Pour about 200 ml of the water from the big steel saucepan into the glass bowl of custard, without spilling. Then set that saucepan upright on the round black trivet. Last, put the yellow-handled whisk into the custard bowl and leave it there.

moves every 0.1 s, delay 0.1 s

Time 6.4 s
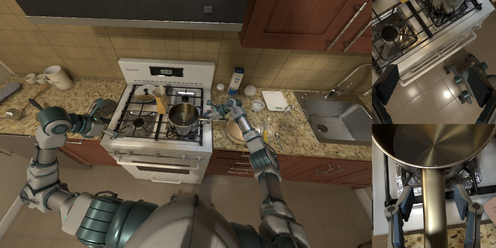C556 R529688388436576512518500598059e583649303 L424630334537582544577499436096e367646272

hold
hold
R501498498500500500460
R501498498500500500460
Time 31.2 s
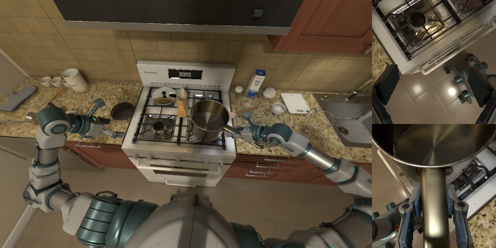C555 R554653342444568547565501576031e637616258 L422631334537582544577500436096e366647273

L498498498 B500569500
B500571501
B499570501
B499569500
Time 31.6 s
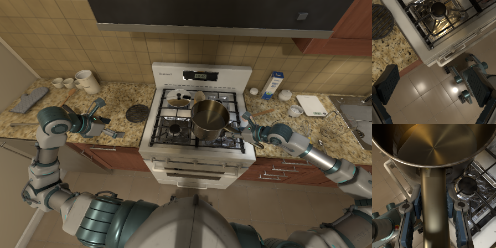C555 R555653342444568547565501576031e643616256 L423630334537582544577500436096e370647272

R500494497 B500566500
B500562500
B499557500
R504495498505500505500 B499552500
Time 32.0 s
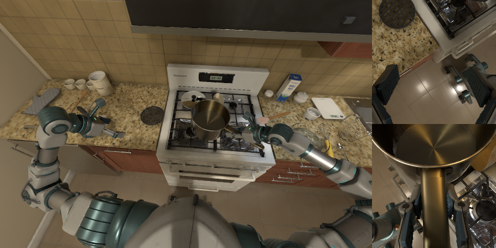C556 R556652342444568548565501576031e644616256 L424631334537582544577499436096e372646272

B500545500
B500539500
B500531500
R505496497 B500524500
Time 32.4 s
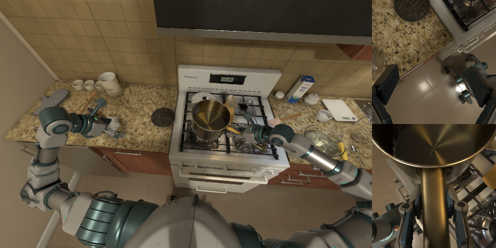C556 R557652342444568548565500576031e644616255 L425631333537582544577499436096e371645272

B500515500
B500507500
hold
hold
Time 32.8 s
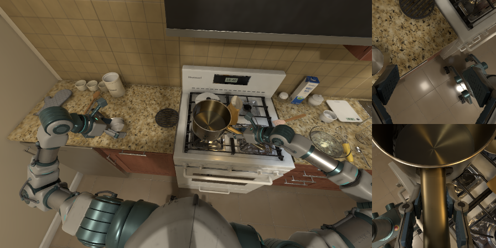C556 R558653342444568548565500576031e643616254 L426631333537582544577499436096e370645272

hold
hold
hold
hold
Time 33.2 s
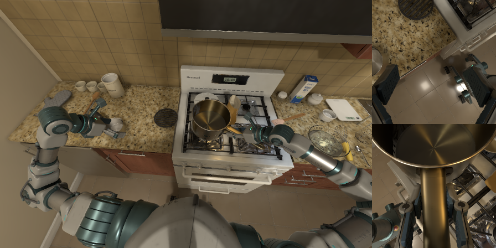C555 R556653342444567548566500575031e639616256 L424630334536582544577500436096e366646273

hold
hold
hold
R497495499
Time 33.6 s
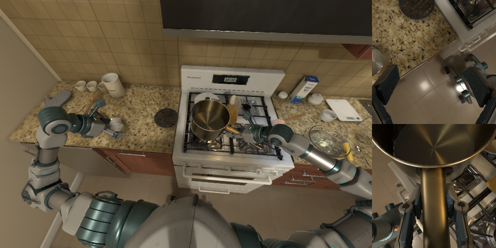C556 R555653342444568548565500576031e640616256 L423631334537582544577499436096e367646272

R492495502504500504500
R484495507
R476495511503499504500
R467495516503499504500
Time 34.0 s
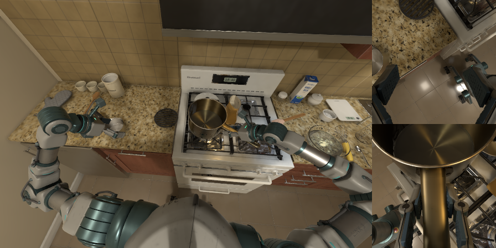C555 R550653346445568549566500575031e638616261 L423630334537582544577500436096e367646273

R462494518503499504500 L499499498
R459493520e473497543
R458493520503498504500e470497542
R459494520e467499539 Le499499500
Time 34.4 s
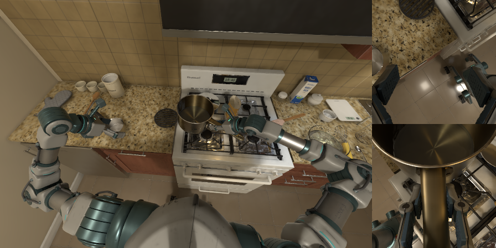C556 R534654355446570548566500575031e628615277 L423631334537582544577500436096e367647272

R460496520504499504500e466504535
R462495522e464505533 Le499498500
R463497522504499505500e463506530
R465501523e462510528
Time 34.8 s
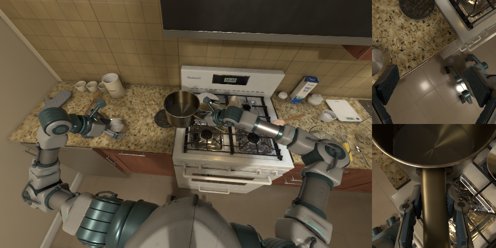C556 R516654365447571547566500575031e614613293 L424631334537582544577500436096e368647272

R466503525e460511527
R468505527e460512524
R469509526e458516520 Le500501500
R472512525e458519517 Le500501500
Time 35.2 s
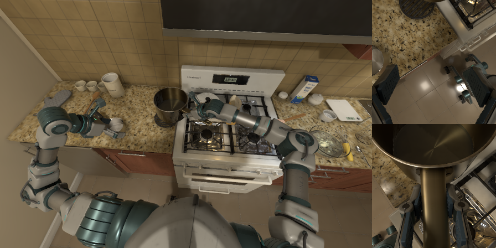C556 R500659377447571546566500575031e597614304 L424630333537582544577500436096e368646272

R474515524e459520514 Le500500501
R480521519e464523510 Le500500502
R488525512e472525506 Le501500501
R496528505e481526502 Le499501500
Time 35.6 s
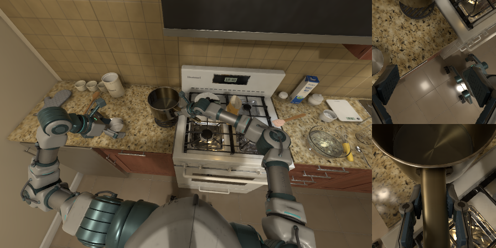C556 R489669387447571546566500576031e582621310 L424631333537582544577500436096e368646272

R501529500e487525500
R503528498e490524499 Le499500500
R503526497504500504500e490522499
R503522496502500503500e489521499 Le497501502
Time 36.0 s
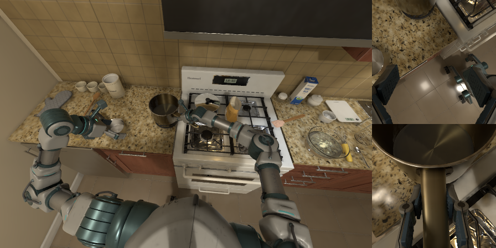C556 R488685389446570547565500576031e577630310 L425632333537582544577499436096e369647271

R502511497502500502500e490512502
R502508497e493512501 Le497502502
R502500498503500503500e493507502
R502501496502500502500e492509501 Le497501502
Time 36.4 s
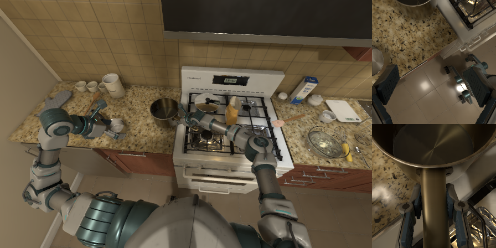C556 R488693389448572545566500576031e574634309 L424632333537582544577500436096e369647271

R503499496e491506502
R503501496e493507501 Le498501502
R503497497500500501500e491502504 Le497500502
Re493504505
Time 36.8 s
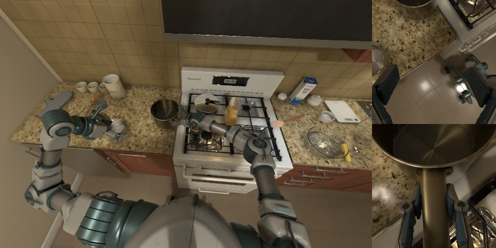C556 R488696389448572546565500576031e573638309 L424633334537582544577500436096e369649271

Re491503503 Le497500502
R501496498e489502503 Le498499502
hold
hold
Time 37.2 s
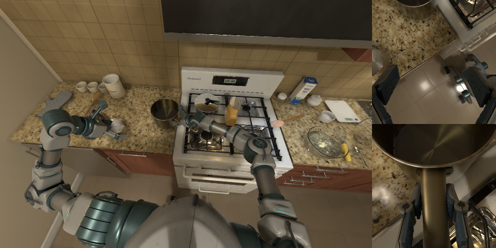C556 R488696389447571546566500575031e573638310 L424633334537582544577500436096e369649272

R501497498
R501498498
R501499498
R501500498
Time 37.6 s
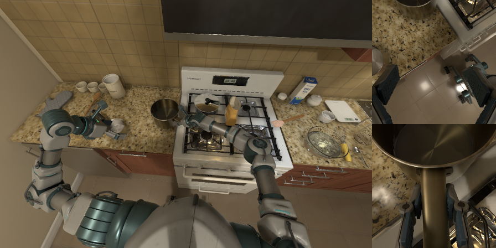C556 R488696389447571546566500576031e573638310 L424633334537582544577500436096e369649272

hold
R501501498
R501502498
hold
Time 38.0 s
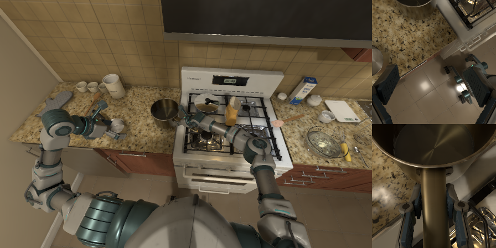C555 R488696389447571546566500575031e573638310 L424633334537582544577500436096e369649272

hold
R500504498496500496528
hold
R500503499
